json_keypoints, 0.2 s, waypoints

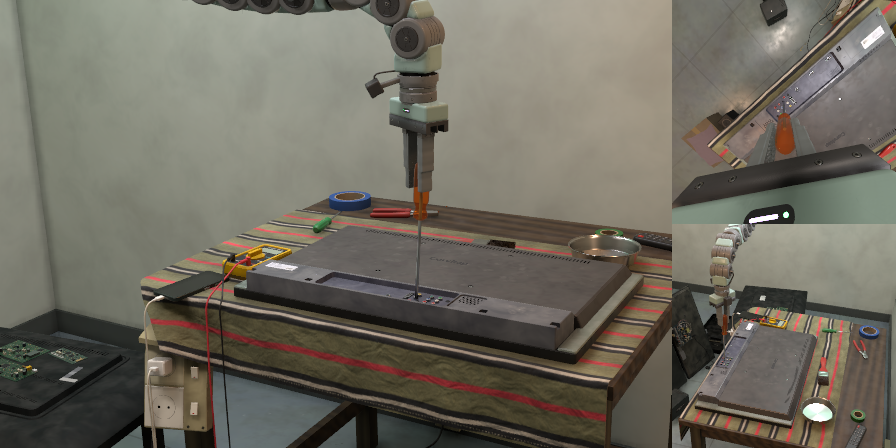R 738 -72 1024, -1 1 -100, -88 47 1, 26. Base. Camera 1483 -1513 1438, -52 81 -29, 85 53 -4
{"arm": {"points": [738.9, -72.3, 1144.0, 758.1, -82.3, 1023.7, 717.5, -60.8, 1024.2]}, "base": [0.0, 0.0, 0.000]}

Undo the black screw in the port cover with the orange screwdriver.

{"arm": {"points": [737.4, -71.9, 1135.0, 754.6, -80.5, 1014.9, 719.2, -63.6, 1015.0]}, "base": [0.1, -0.1, 0.000]}
